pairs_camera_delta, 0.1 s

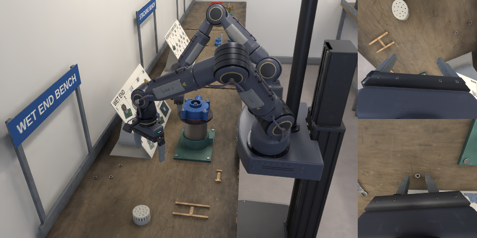R 5 -38 1706, 3 85 52, -7 52 -85, 42. L -102 115 1176, 3 85 52, -73 -34 60, 110. Base. Camera 888, -3 -85 -52

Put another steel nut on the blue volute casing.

R: position x=-1 y=+0 z=+0 rotation rx=+0.0 ry=-0.5 rz=-0.4 | base forward=+0 left=+0 turn_left=+0.0
